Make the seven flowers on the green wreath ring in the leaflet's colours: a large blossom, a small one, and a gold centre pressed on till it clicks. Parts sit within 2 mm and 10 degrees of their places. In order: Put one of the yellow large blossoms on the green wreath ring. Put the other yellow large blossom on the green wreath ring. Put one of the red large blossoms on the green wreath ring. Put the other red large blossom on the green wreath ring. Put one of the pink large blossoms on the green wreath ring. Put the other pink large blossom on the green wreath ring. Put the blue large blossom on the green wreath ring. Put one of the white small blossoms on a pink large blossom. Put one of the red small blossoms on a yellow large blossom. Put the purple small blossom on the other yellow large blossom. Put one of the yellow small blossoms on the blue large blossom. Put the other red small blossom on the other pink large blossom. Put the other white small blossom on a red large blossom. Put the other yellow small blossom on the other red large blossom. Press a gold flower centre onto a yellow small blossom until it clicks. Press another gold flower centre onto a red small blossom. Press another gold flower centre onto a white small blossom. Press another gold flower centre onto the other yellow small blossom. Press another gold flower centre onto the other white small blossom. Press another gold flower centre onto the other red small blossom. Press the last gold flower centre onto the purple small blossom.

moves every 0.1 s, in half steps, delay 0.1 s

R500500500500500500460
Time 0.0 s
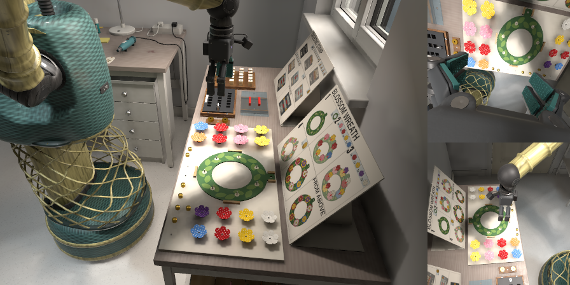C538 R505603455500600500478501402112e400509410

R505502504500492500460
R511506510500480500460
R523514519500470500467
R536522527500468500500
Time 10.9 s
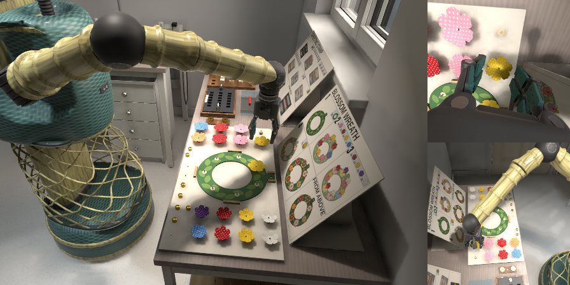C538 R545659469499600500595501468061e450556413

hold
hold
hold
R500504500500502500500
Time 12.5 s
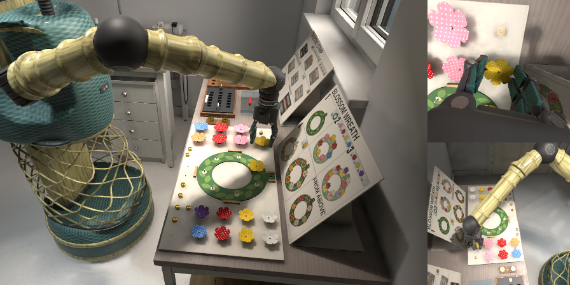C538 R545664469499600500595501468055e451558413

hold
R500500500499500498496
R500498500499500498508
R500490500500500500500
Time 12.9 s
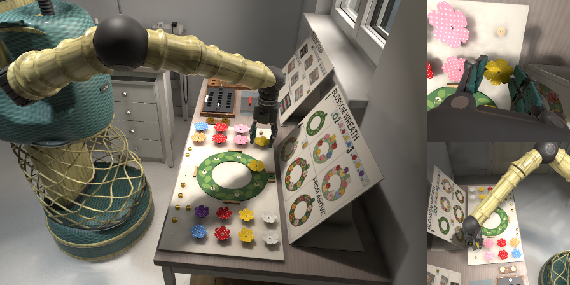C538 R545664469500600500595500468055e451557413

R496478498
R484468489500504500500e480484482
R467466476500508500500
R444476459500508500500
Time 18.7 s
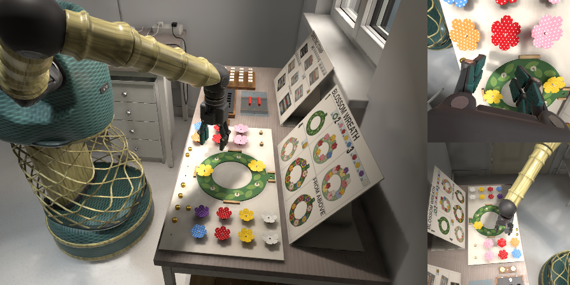C538 R501656459499600500592501461061e422541391

R519508558502480499500e539510533
R513510541502482499500
R505512520502484499500
R501508506500486500500
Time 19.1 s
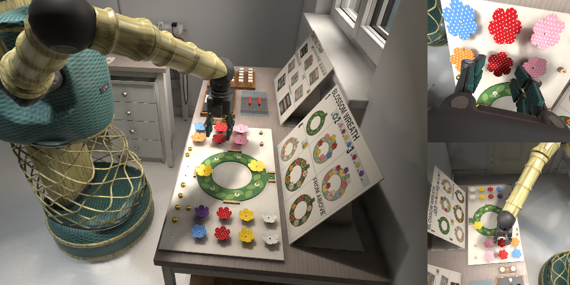C538 R506658472499600500597501475061e431542399

R499506503500492500500
R502504503500496500500
hold
hold
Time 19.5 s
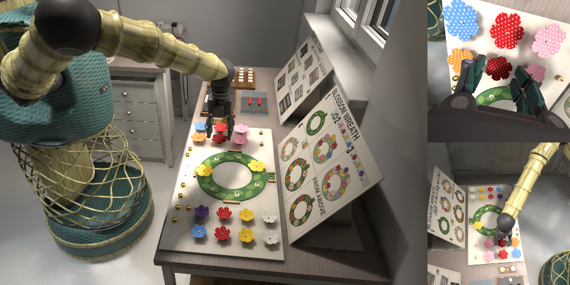C538 R506660473499600500598501482061e432543399

hold
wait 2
R497504499500502500500
R497510499
R497516499
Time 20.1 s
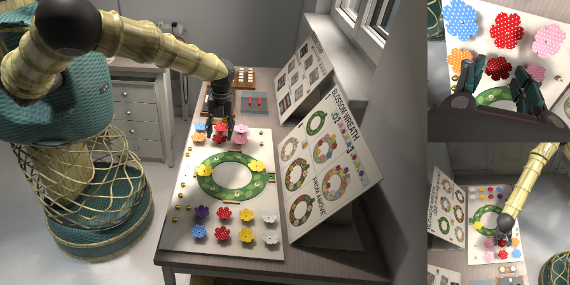C538 R506660473499600500598501481061e432543399

R500516500
R500512500
R500508500
hold
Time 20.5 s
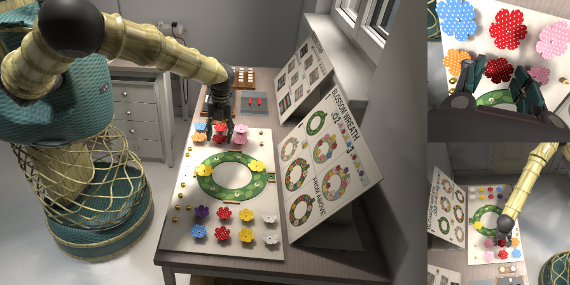C538 R506663472499600500598501481061e433544400

hold
hold
R501500502500500500493
hold
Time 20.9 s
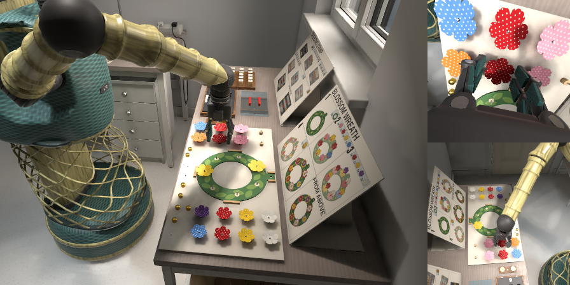C538 R506664472499600500598501481060e433544400

hold
R498500501500500500497
R498494501
R500486500500500500496
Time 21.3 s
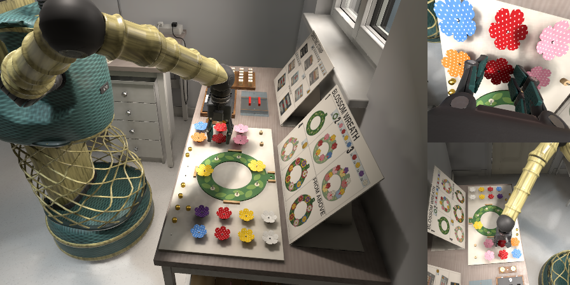C538 R506664473499600500598501481055e434544400

R498476492500504500508e485496488
R496466479500512500500
R495470458500518500500
R493484439500522500500
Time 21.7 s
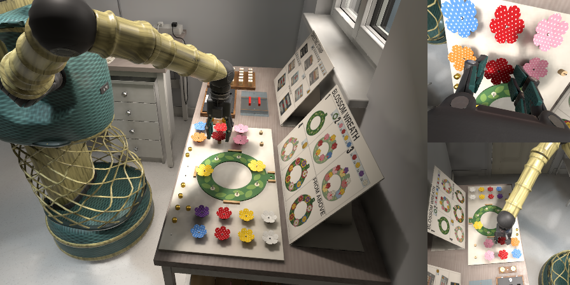C538 R505658469500600500597500475055e430543398

R493496427500524500500e460500459
R492500430500524500500e464504461
R493504443500524500500e472502473
R495508458498524501500e481500484
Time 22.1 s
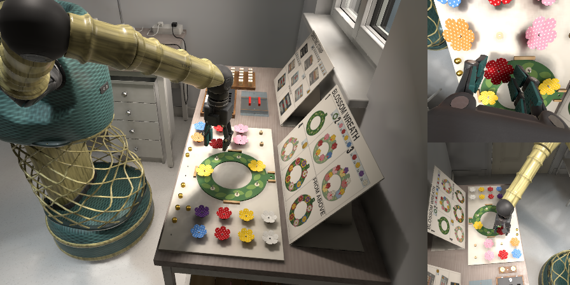C538 R503657455500600501591501459055e422542390

R497508469498522501500
R499510479500518500500
R498512489499514498500
R500510496497510499500
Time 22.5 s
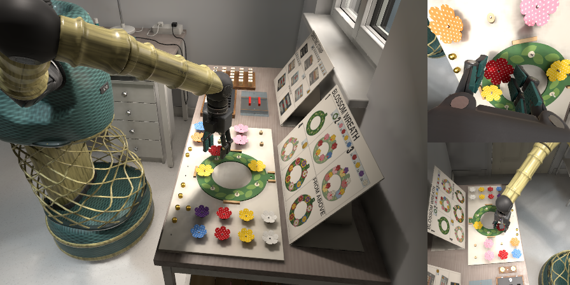C538 R503659449500600501584501445055e419542387

R500506500498506501500
R501504502500504500500
hold
hold
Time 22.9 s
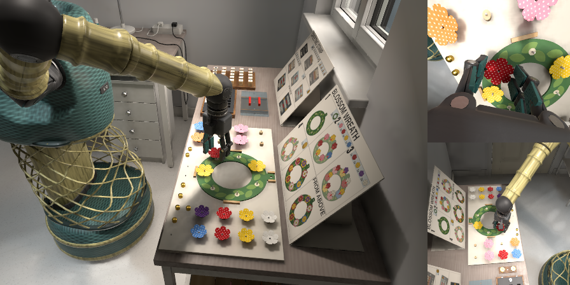C538 R503661448500600500581500442055e420542388

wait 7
R500502500500502500500
R500504500
R500508500
R498508501
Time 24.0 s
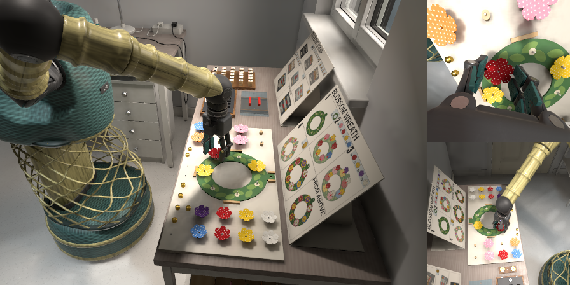C538 R503662448500600500581500441055e420542388

R498508501
R500508500
R501510502
R501510502
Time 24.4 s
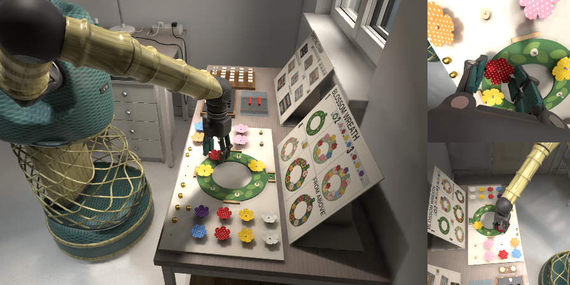C538 R503664448500600500581500441055e421543388

R500508500
R500506500
hold
hold
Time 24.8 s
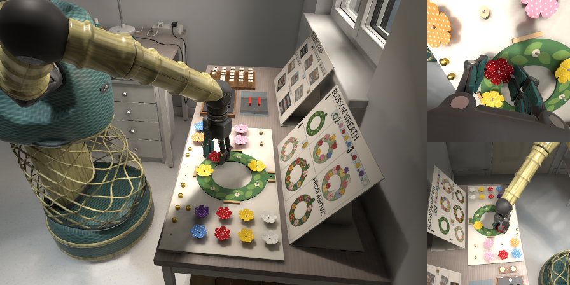C538 R503665448500600500581500441055e421543389

hold
R500498500500500500510
R500500500500500500508
hold
hold
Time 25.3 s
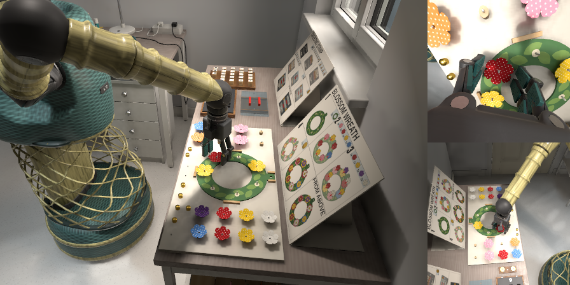C538 R503665448500600500581500441063e421543389

R498496501
R498488501
R500478504e492498495
R503466520500490500500
